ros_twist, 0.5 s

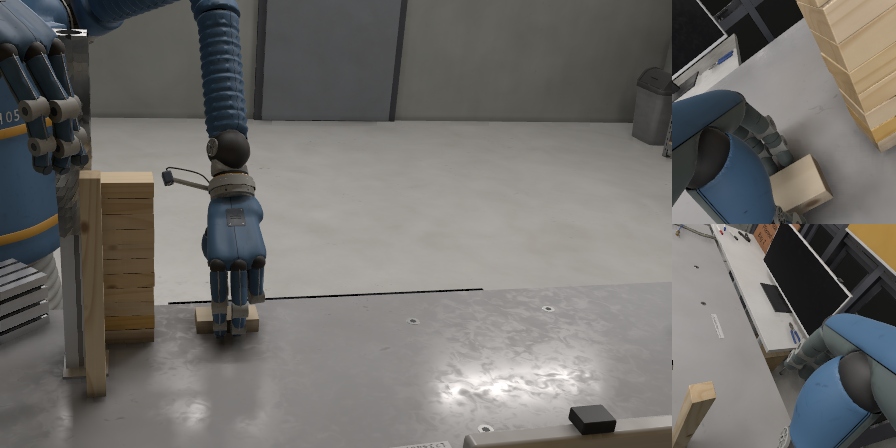R 710 -442 1206, 0 0 -100, 100 0 0, 154, tips 26 -17 196, 37 167 198, 7 168 200, -22 168 194. L 748 -32 779, 3 1 -100, -71 70 -2, 68, tips 26 -27 198, 42 -121 200, 11 -121 200, -19 -65 103. Camera 1599 -1174 1555, -45 81 -38, 86 51 8

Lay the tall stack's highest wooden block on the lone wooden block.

right_twist: {linear: {x: 0.001, y: 0.000, z: -0.001}, angular: {x: 0.00, y: 0.00, z: 0.00}}
right_gripper: {position: 0.154}
right_thumb: {thumb_x: 0.000, thumb_y: 0.000, thumb_z: 0.000}
right_index: {index_x: 0.000, index_y: 0.000, index_z: 0.000}
right_middle: {middle_x: 0.000, middle_y: 0.000, middle_z: 0.000}
right_ring: {ring_x: 0.000, ring_y: 0.000, ring_z: 0.000}
left_twist: {linear: {x: 0.001, y: -0.001, z: 0.046}, angular: {x: 0.00, y: 0.00, z: 0.00}}
left_gripper: {position: 0.079}
left_thumb: {thumb_x: -0.001, thumb_y: 0.009, thumb_z: 0.000}
left_index: {index_x: 0.000, index_y: -0.011, index_z: 0.000}
left_middle: {middle_x: 0.000, middle_y: -0.012, middle_z: 0.000}
left_ring: {ring_x: 0.000, ring_y: 0.001, ring_z: 0.002}
